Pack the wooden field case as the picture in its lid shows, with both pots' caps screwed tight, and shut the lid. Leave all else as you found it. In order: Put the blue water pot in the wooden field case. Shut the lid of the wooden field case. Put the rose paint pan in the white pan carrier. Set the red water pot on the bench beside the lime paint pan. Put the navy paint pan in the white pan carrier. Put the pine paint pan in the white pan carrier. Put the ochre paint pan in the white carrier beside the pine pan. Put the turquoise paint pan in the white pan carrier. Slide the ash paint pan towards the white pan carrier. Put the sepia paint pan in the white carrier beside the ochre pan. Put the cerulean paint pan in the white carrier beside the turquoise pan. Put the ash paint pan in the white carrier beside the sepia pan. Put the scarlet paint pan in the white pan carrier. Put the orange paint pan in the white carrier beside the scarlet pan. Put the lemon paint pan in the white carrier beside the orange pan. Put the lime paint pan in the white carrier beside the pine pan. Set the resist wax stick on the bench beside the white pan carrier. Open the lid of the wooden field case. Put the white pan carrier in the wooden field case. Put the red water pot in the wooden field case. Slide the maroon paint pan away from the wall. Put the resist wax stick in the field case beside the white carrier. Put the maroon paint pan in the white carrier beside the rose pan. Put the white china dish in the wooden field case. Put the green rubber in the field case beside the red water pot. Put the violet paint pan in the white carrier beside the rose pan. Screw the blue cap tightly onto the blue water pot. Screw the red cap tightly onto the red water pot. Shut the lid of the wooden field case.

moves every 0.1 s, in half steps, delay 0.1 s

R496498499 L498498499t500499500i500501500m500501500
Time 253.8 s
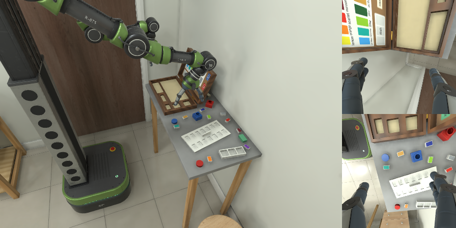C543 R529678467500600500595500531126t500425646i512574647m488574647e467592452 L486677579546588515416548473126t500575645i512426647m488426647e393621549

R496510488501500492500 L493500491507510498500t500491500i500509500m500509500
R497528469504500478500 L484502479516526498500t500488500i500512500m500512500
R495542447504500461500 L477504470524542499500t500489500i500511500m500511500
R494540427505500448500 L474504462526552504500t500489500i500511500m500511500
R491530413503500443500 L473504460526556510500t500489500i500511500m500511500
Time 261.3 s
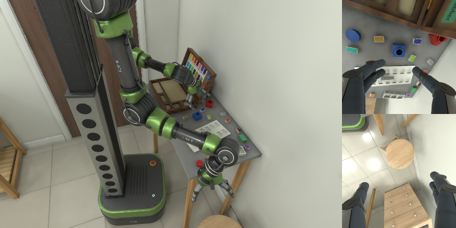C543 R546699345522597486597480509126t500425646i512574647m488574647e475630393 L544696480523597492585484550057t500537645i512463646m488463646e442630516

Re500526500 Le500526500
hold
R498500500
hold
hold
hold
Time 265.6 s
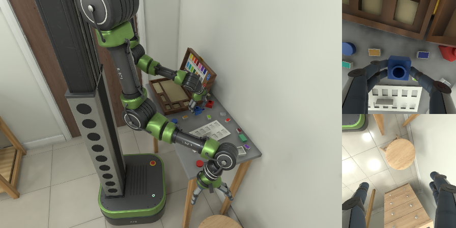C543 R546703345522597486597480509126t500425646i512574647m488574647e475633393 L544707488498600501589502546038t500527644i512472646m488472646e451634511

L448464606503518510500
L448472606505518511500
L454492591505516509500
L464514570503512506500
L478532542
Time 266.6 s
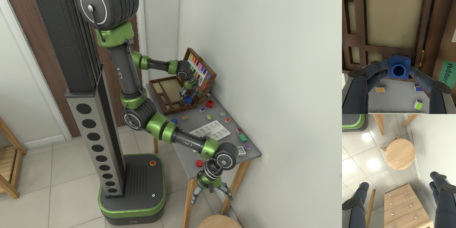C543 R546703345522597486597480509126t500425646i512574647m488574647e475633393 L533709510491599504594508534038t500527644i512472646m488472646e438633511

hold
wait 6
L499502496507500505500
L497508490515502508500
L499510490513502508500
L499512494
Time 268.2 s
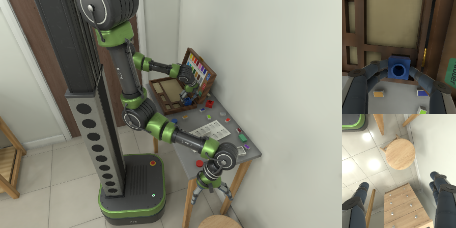C543 R546703345522597486597480509126t500425646i512574647m488574647e475633393 L533712509487599511594509534038t500527644i512471647m488472646e442634512

L500508498
L500508500498500498500
L498510502497500494500
L494514503493500489500
L492516503493500489500
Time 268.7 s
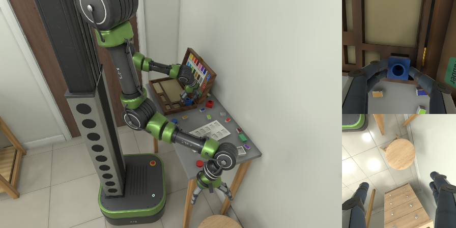C543 R546703345522597486597480509126t500425646i512574647m488574647e475633393 L534712509490599510594506534038t500526644i512471647m488471646e440634512

L490518503493500489500
L490520503
hold
L494516499t500487497i500512497m500512498
R500500500 Lt500496499i500504499m500504499
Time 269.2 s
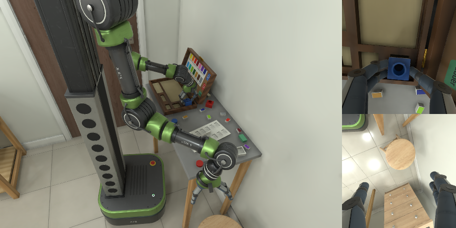C543 R546703345522597486597479509126t500425646i512574647m488574647e475633393 L533714510496600506594502534038t500527644i512472646m488472646e437633512

Lt500501500i500499500m500499500
Lt500502500i500498500m500498500
L496506499500500500500t500502500i500497500m500497500
hold
Li500498500
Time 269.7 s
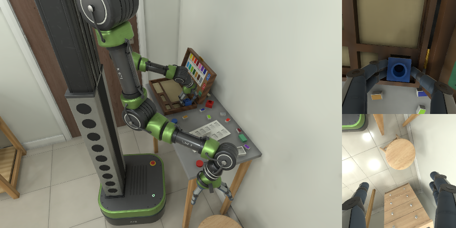C543 R546703345522597486597480509126t500425646i512574647m488574647e475633393 L533715509496600506594502534043t500530644i512469646m488470645e437633512

Lt500501500m500498500
hold
Lm500498501
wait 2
L498498502t500504501i500497500m500495501
L498496502t500506501m500494501
Lt500507502m500494501
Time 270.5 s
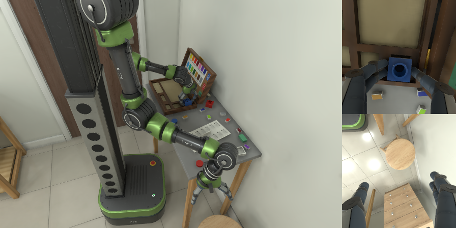C543 R546703345522597486597480509126t500425646i512574647m488574647e475633393 L532715509495600506594502534048t500532644i512467646m488467646e437633512

Lt500507502m500497501
Lt500507502m500501500
Lt500508501
hold
Lt500508501
Lt500509501
hold
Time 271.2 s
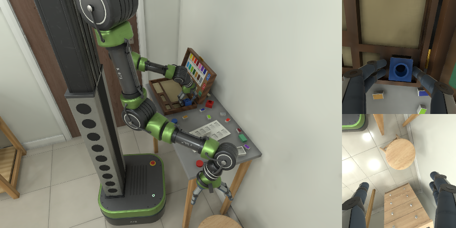C543 R546703345522597486597480509126t500425646i512574647m488574647e475633393 L532715509496600506594502534052t500535646i512466646m488464647e436633512

Lt500496500i500504501m500509500
Lt500495500m500510500
Lt500494499i500505500m500505499
Lt500499500i500505500m500504500
Li500506500m500501500
Lt500496499i500503499m500504499
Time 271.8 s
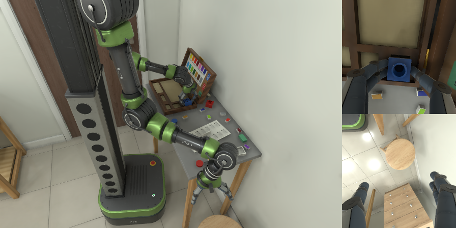C543 R546703345522597486597480509126t500425646i512574647m488574647e475633393 L533715509496600506594502534042t500530646i512471647m488471647e437633512

Lt500487497i500507498m500509498
Lt500480493i500511496m500514496
Lt500479493i500513496m500515496
Li500514497m500516496
Li500515496
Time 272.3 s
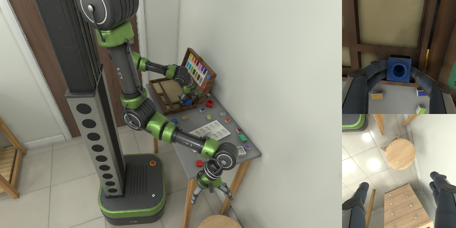C543 R546703345522597486597480509126t500425646i512574647m488574647e475633393 L533715509496600506594502534038t500528645i512472646m488472646e437633512

hold
hold
L498480500504500497500
L500464498509500491500
L503466496511500489500
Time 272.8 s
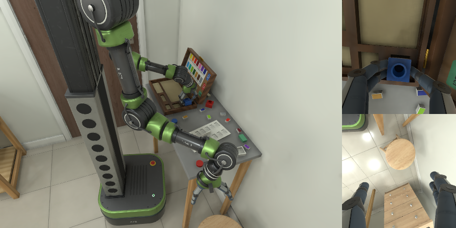C543 R546703345522597486597480509126t500425646i512574647m488574647e475633393 L533712509497600509594500534038t500528645i512472646m488472647e435633513

L503482496509500491500
L502496498
L500504500
hold
hold
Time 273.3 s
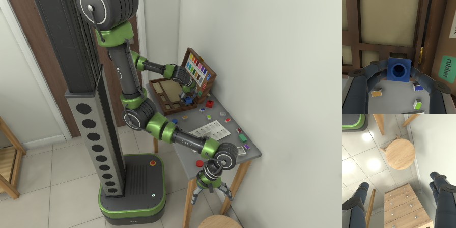C543 R546703345522597486597480509126t500425646i512574647m488574647e475633393 L533711509501599513594495534038t500528645i512472646m488472647e435633514

hold
hold
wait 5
L506476487498500500500
L514458468496500499500
L531454434490500501500
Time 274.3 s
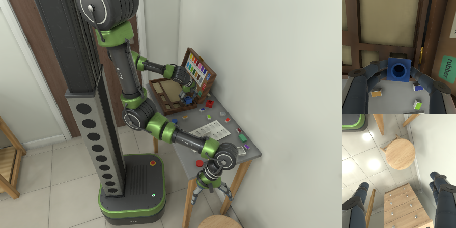C543 R546703345522597486597480509126t500425646i512574647m488574647e475633393 L534709508501599512594495534038t500528645i512472646m488472647e435633514

L545474405486500502500
L552508394484500502500t500482495m500517495
L550540400484500502500
L534562430488500500500
L515568462
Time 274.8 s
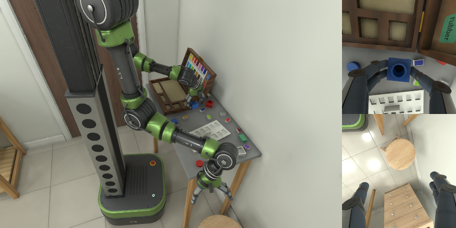C543 R546703345522597486597480509126t500425646i512574647m488574647e475633393 L543709489500600503594499534038t500528645i512472646m488473647e449634511

L504552486496500499500
L499532496
L498516500
L498508502
hold
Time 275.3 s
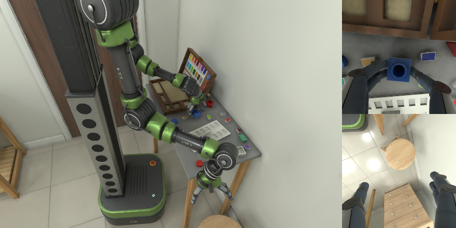C543 R546703345522597486597480509126t500425646i512574647m488574647e475633393 L545718485500600500594500534038t500528645i512472646m488473646e452634510

L498502502
hold
L498502502
hold
hold
Lt500490498i500507499m500509498
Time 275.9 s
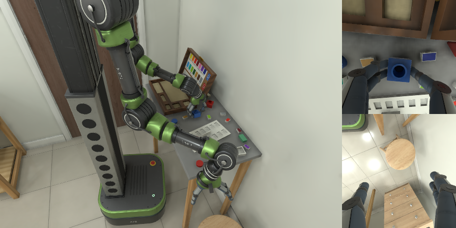C543 R546703345522597486597480509126t500425646i512574647m488574647e475633393 L545718485500600500594500534038t500528645i512473646m488473646e452634510

Lt500499500i500500501m500500501
Lt500501500i500499500m500498500
L498502502t500502500i500497500m500497500
Lt500503499i500497499m500497499
Lt500507500i500493500m500493500
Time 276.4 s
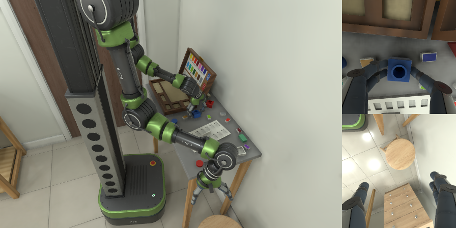C543 R546703345522597486597480509126t500425646i512574647m488574647e475633393 L545719485500600500594500534044t500531645i512470646m488470647e452634510

Lt500507500
hold
hold
L498486502
L498468502i500499500
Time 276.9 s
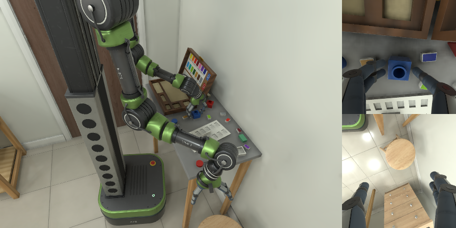C543 R546703345522597486597480509126t500425646i512574647m488574647e475633393 L545718485500600500594500534057t500538645i512464646m488464647e452634510

L498446502
L498432502
L498446502500502500500
L498478500
L498504500
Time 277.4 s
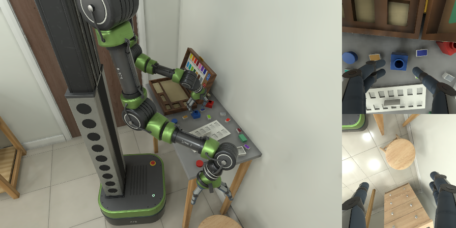C543 R546703345522597486597480509126t500425646i512574647m488574647e475633393 L545708485500600500594499534057t500538645i512463646m488464647e449634511

L498512500
hold
hold
hold
L498502502
L500516502500498500500
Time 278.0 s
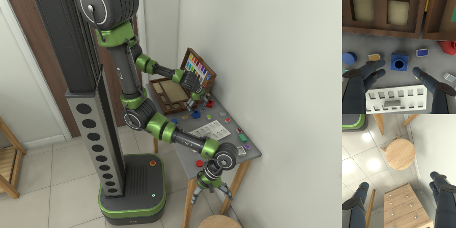C543 R546703345522597486597480509126t500425646i512574647m488574647e475633393 L545710485500600500594500533057t500538645i512463646m488464647e450634511

L500532502
L500544500
L498546500t500496501i500504501m500504500
L498536500t500488501i500512501m500511500
L498522502t500495499i500504499m500504499
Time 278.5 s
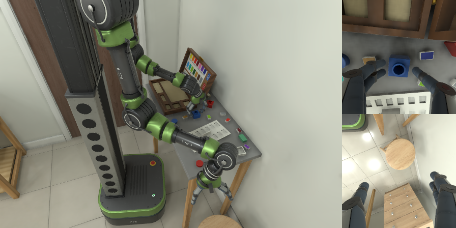C543 R546703345522597486597480509126t500425646i512574647m488574647e475633393 L545718485500600500594500534049t500533646i512467647m488468647e452634510

L498510502t500498500i500503500m500503500
Lt500497499i500503499m500502499
Lt500489498i500509499m500508499
Lt500482495i500514497m500513497
Lt500480494i500516496m500516496
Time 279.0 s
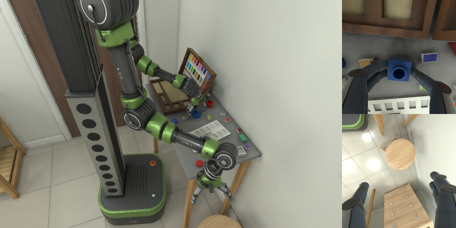C543 R546703345522597486597480509126t500425646i512574647m488574647e475633393 L545719485500600500594500534039t500528645i512472646m488472646e453634510

hold
Li500516496
L498498500
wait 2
L498470500
L493444505
L467432524500500502500
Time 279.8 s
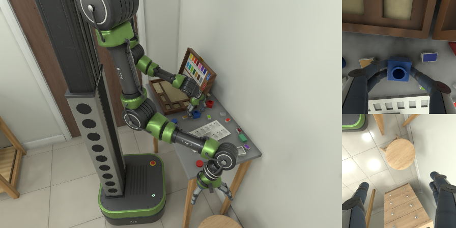C543 R546703345522597486597480509126t500425646i512574647m488574647e475633393 L545717485500600500594500534038t500527645i512472646m488472646e451634510

L437440550501500506500
L423448579505500511500
L428454599507500511500
L458464607506500513500
L485482601505500511500
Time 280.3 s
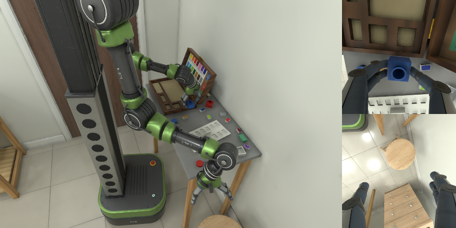C543 R546703345522597486597480509126t500425646i512574647m488574647e475633393 L533705499495600502594504534038t500527645i512472646m488472646e436633514

L503510569
L505536535503502504500
L500538512
L497526504
hold
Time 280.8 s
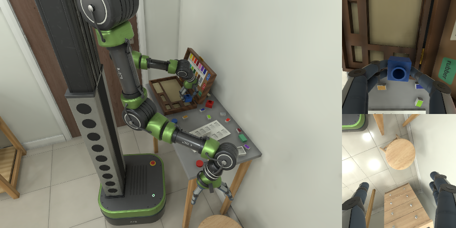C543 R546703345522597486597480509126t500425646i512574647m488574647e475633393 L533708510490599504594508534038t500527645i512472646m488472646e437633512

hold
L498500500
hold
hold
hold
hold
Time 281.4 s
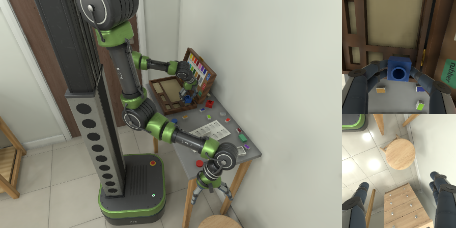C543 R546703345522597486597480509126t500425646i512574647m488574647e475633393 L532709510490599505594508534038t500527645i512472646m488472646e438633512

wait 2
L500510502498498502500
L502520502495498505500
L502524502
L502522502
L498516502
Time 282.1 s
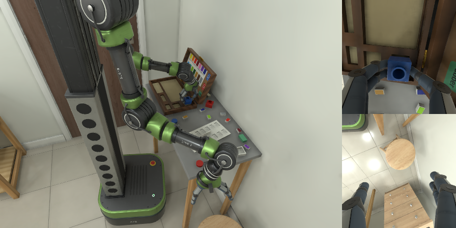C543 R546703345522597486597480509126t500425646i512574647m488574647e475633393 L533713510488599503593511534038t500527645i512472646m488472646e440634511

L498510500
L500504500
L502502498
L502502498499500496500
L500504498497500492500
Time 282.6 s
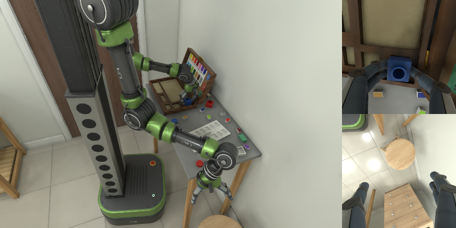C543 R546703345522597486597480509126t500425646i512574647m488574647e475633393 L533714510488599503593510534038t500527645i512472646m488472646e440634511

L498506500494500487500
L496510499492500485500
L496512499494500487500
L494512499495500489500
hold
